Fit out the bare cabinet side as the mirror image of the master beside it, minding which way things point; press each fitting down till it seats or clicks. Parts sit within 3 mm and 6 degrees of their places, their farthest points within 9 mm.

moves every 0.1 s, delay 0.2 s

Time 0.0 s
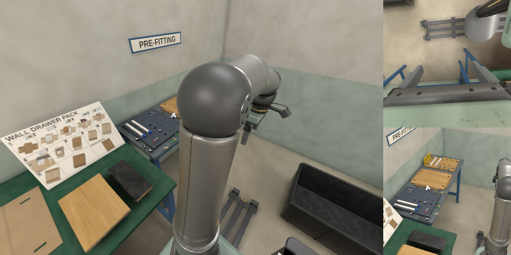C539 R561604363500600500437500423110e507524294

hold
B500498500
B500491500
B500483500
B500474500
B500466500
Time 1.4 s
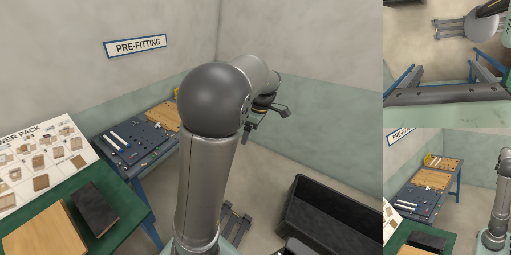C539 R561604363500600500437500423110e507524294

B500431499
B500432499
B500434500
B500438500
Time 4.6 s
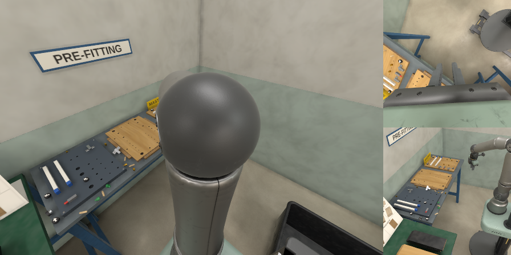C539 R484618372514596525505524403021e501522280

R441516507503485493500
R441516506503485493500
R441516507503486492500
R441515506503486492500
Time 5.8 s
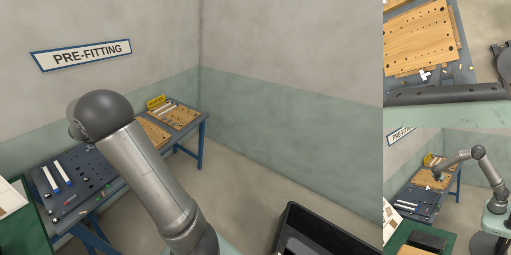C539 R405639381527584547571516431021e453543309

R444516506501487490500
R448515506501488490500
R460512505501491492500
R473508503501494495500
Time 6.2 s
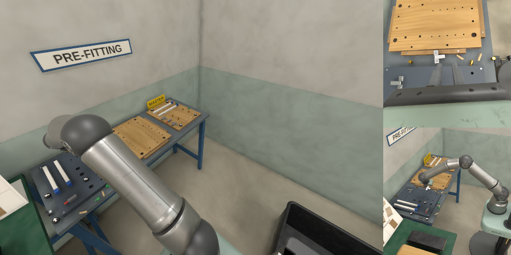C539 R381646383530579554584504447021e435562314

R486504502501497498500
R494502501
R498501501
R500500501500499500500
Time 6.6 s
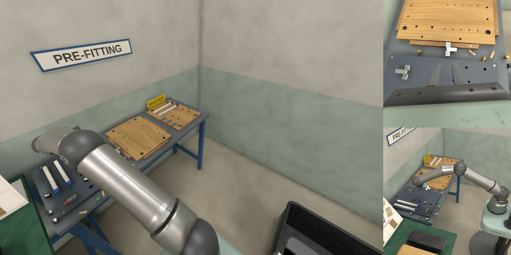C539 R373649384531577556587500451021e430570314

R500500500
R500500500500500500500
hold
R500499500
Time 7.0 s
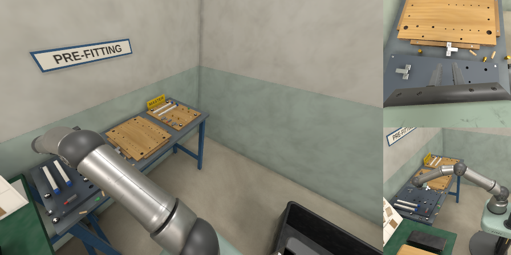C539 R372649384531577556588500452021e429570314

R500495502499499500500
R498492506498497500500
R493497520495491501500
R487506533491485502500
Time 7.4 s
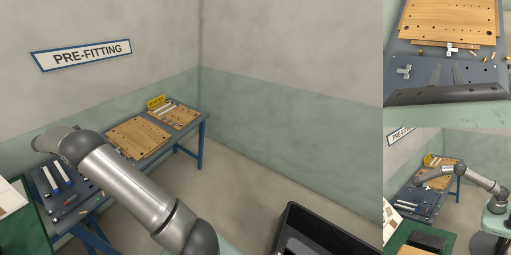C539 R372647385530577556589499454021e430569315

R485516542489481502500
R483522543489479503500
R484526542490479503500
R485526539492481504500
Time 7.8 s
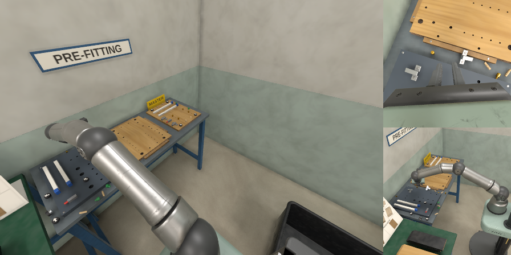C539 R366652402514586549598497479021e433579328

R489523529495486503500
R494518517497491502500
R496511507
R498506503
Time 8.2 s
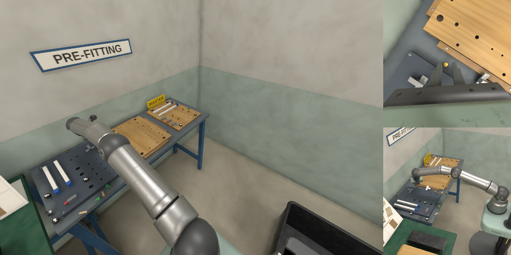C539 R361662414501590543600499500021e433595337

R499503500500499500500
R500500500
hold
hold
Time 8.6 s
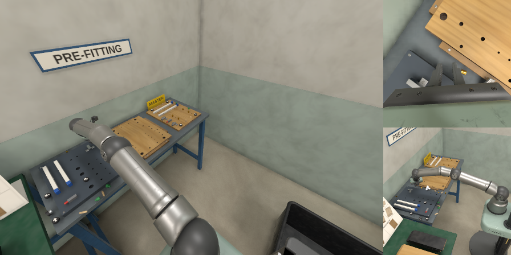C539 R361664415500591542600499502021e433597337

R500495499500501501509
R501487497500502501500
R502475489499505500500
R503467479499509500500
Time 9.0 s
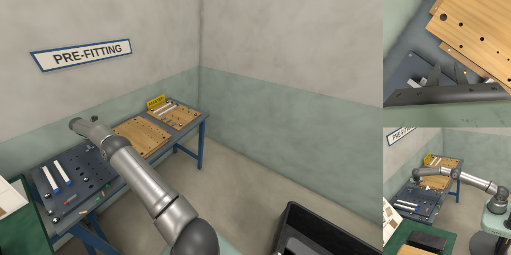C539 R361662415499591542600500501030e434596337

R504461470499513500500
R506460465499516499500
R506461462500517499500
R506462461500517500500
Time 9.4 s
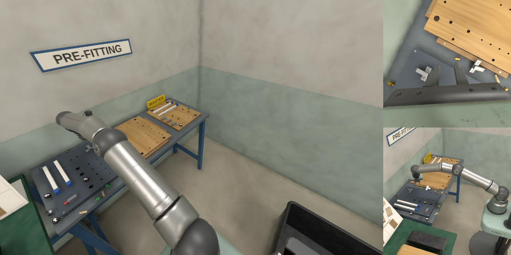C539 R363645403507591541598500482030e434580331

R506466464500517500500
R505473468500515499500
R503483474500512499500
R503492482500508499500
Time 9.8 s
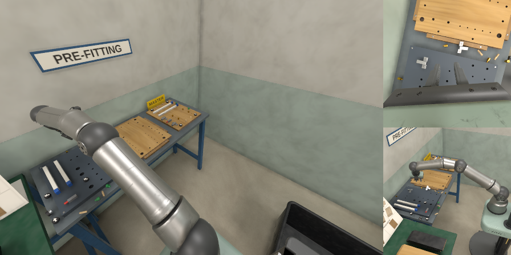C539 R365631389516591539592501461030e435571324

R501499491500504499500
R501502497
hold
hold
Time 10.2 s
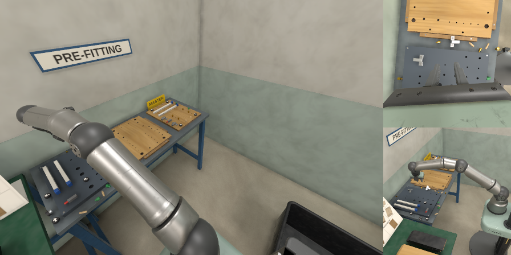C539 R366628382521591537588500452030e434567319

hold
hold
R500497503
R500496506499500501500
R502506514498499502500
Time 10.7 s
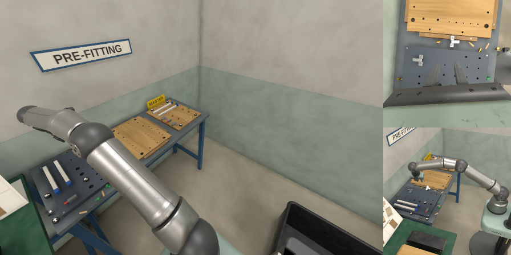C539 R366628382521591537588500452030e434567319

R504521522496497502500
R504534529495496502500
R504540531495496503500
R504544531496496503500
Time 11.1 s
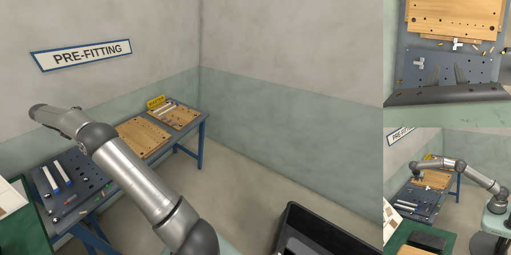C539 R367634389518593533589500454030e435571323

R504545530496497503500
R504544528496497503500
R504540525496497503500
R502531517
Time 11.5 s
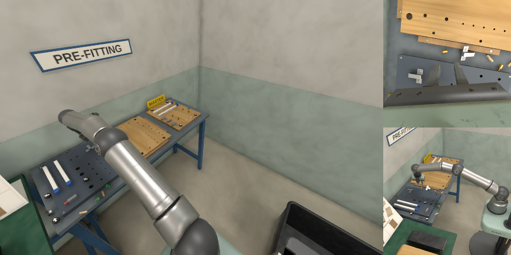C539 R369656404511596527591500460030e435588336

R501522510499499502500
R500511504
R500505502
R500502500
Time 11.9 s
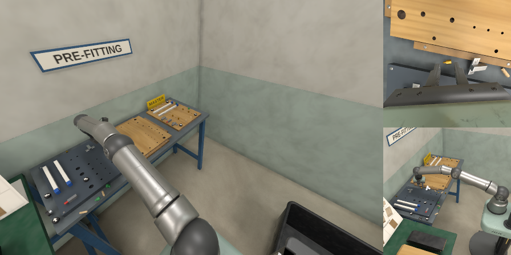C539 R370665409508597525592502461030e435596339

hold
hold
hold
R500504501
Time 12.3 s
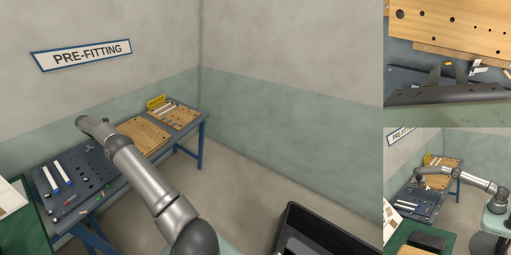C539 R370666410508597525592502462030e435596339

R500508501500499500500
R500510501
R500509501
R500507501
R500506501
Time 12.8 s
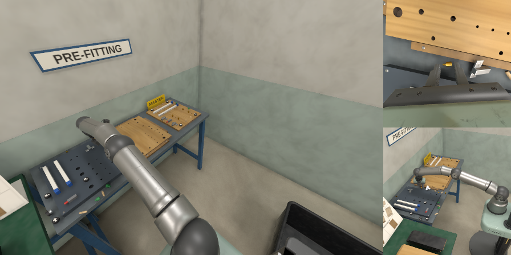C539 R370669410508597525593502462030e435598340

hold
R500502500
R500501500500500500496
hold
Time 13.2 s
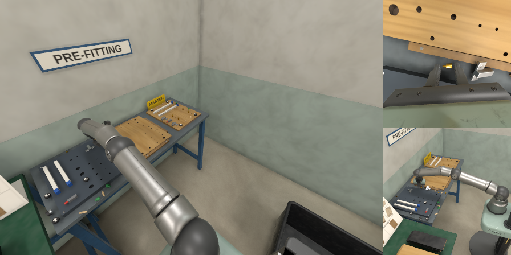C539 R370672410508597525593502462030e435599340

R500500500500500500496
hold
R500500500500500500496
hold
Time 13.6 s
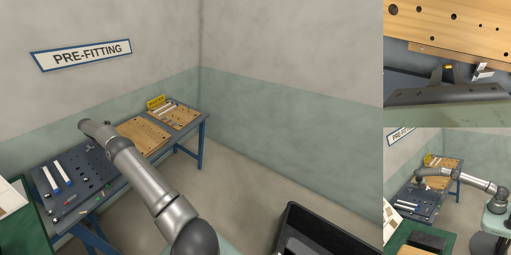C539 R370672410508597525593502462022e435600340

R500500500500500500496
hold
R500500500500500500505
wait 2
R500493500
R501487498499502500500
R505483489498510502500
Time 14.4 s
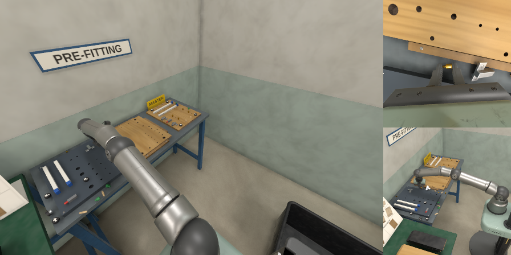C539 R370671410508597525593502462021e435599340

R509484480498519505500
R514486472497526506500e518454497
R516491467495530507500
R516494465495532506500
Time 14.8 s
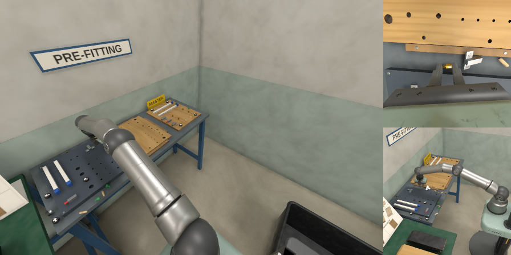C539 R374664402508598520580506440021e440584339

R516495465495533505500
R515497465495533505500
R515497465495534504500
R515498465494534503500
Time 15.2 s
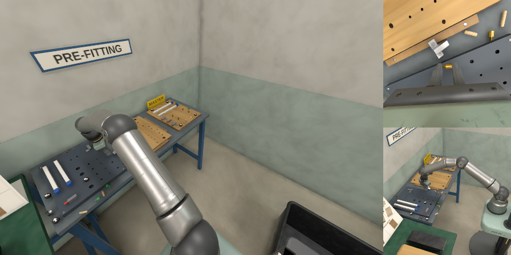C539 R380662389506599511546507412021e445572336

R515501467494532502500
R513503473495527501500
R510506480497520500500
R505506489498511500500
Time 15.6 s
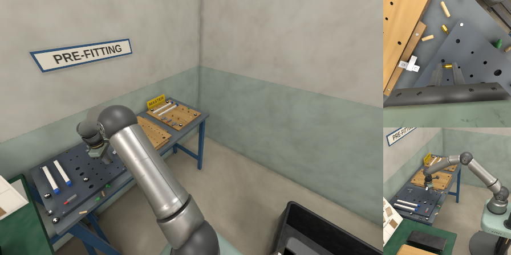C539 R387662373504600500494500400021e449559329

R501504495
hold
R500501500
hold
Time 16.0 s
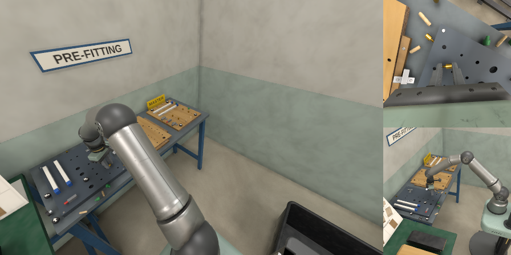C539 R388664370504600497484498401021e450558328

hold
R500503500
R500505500
R501505500
R501504500
R500503501
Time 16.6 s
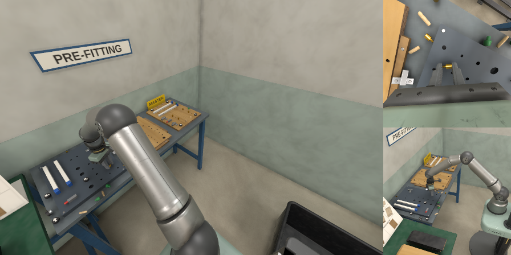C539 R388666370504600497484498401021e449559328

R500502500501500500510
R500501500501500500508
hold
hold
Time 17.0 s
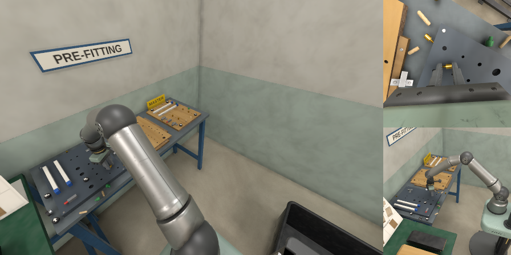C539 R388667370504600498485499401021e449559328

hold
hold
hold
R500493500
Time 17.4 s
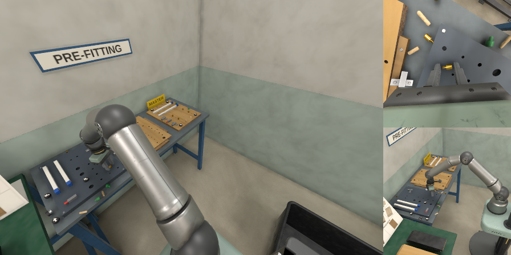C539 R388667370504600498485499401029e449559328

R500487500501498500500
R500486499505489499500
R500489498511479497492
R500491497515473495500
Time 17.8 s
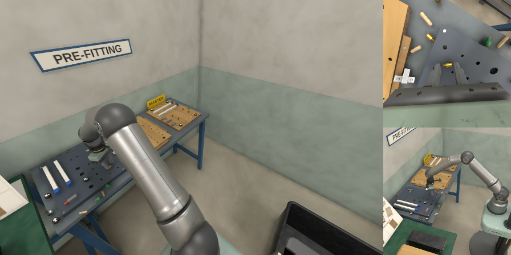C539 R389663370504600500488501401029e450557327

R500494497516470493500
R500496497516470491500
R500496497517470489500
R500497497517471487500
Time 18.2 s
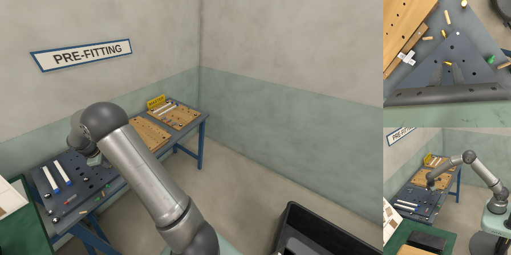C539 R389660369508597524530521407021e449552319

R499497497516472485500
R500498497515473483500
R500499497516474481500
R500499498516476479500
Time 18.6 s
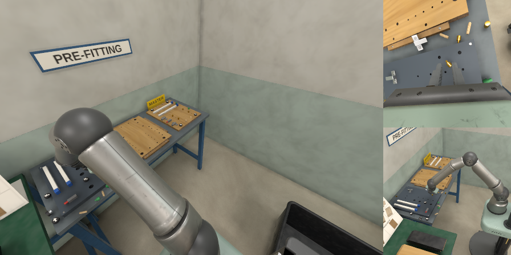C539 R389658367510584554575529441021e443549305

R500500498515477478500
R500502498514480479500
R500503498512485481500
R500503498507491488500
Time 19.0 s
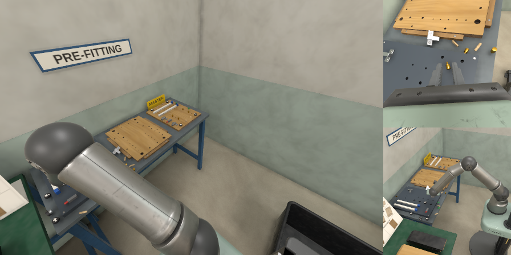C539 R389658367512568573595513473021e437551298

R500503500503496495500
R500502500
hold
hold
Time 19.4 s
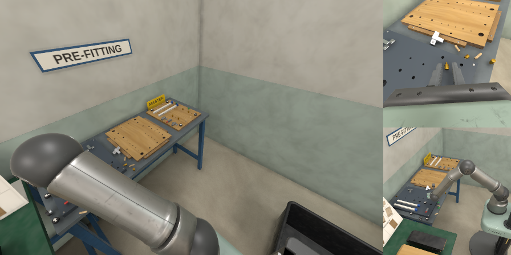C539 R389660366512559580599500485021e432555294

hold
R500504502
R500508504
R500510506
R500509505
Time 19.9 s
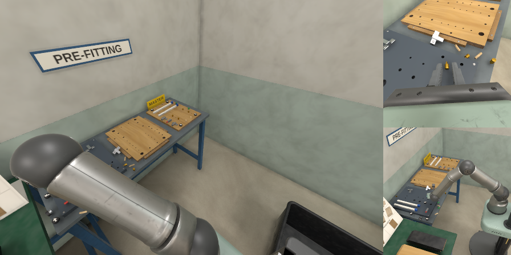C539 R388661366512559580599500485021e432555294

R500507504
R500505503
R500503502
R500502501
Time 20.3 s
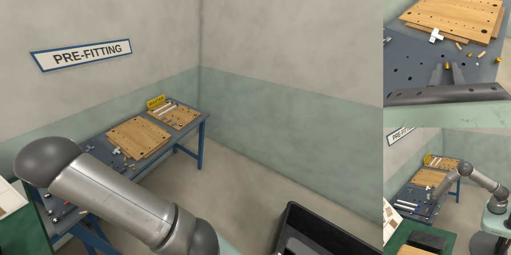C539 R388664368512559580599500485021e430558296

hold
hold
R500500500500499500479
hold
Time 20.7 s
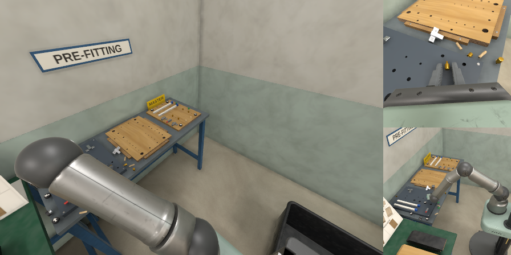C539 R388665369512559580599500485021e430559296

hold
hold
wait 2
R502494503499501502500
R505489507497501505500
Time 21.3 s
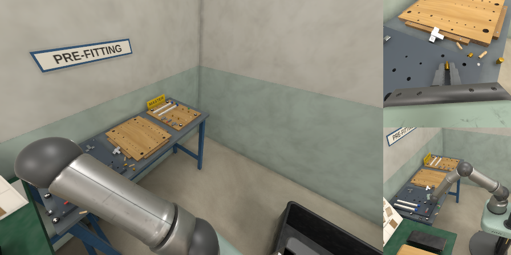C539 R388665369512559580599500486010e430559296

R513488518491502512500
R520490529484504518500
R526492537480505522500
R526494537479506522500
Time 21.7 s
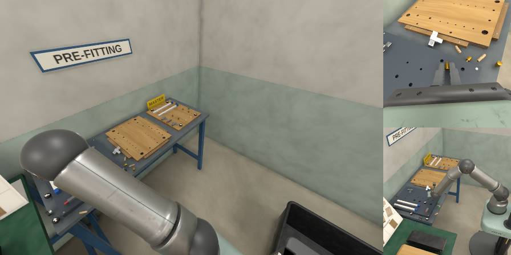C539 R392661374506567574598511482010e440550302

R524496533480507519500
R521497531482507517500e544494541
R520498530482506515500e545501543
R519499529482506513500e548507545
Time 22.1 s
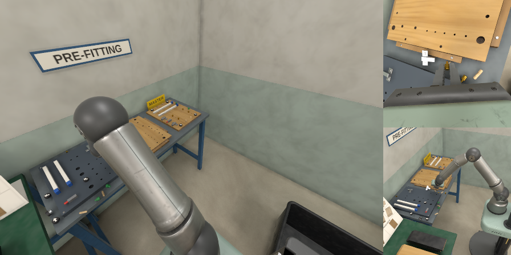C539 R402659388490584554590531468010e455545315

R519500528482507513500e549512545
R521501530480508513500e550520545
R525501534476509513500e553531548
R526501537473509513500
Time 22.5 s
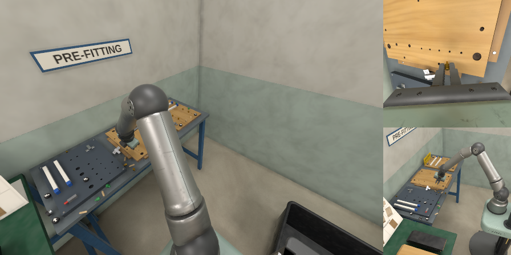C539 R411659401476592532578538450010e475547333

R527501539472510512500
R526503538472510509500
R525505536472509507500
R521506530476507505500
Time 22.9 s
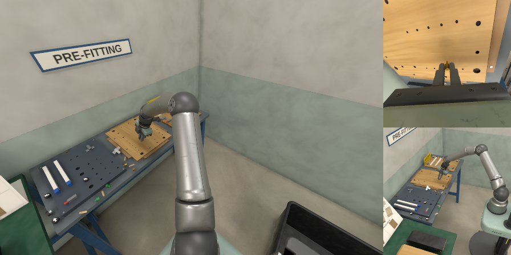C539 R423659419459591496560524424010e497570357

R517508522482505503500
R510508512489503501500
R504506505
R501503502499500500500
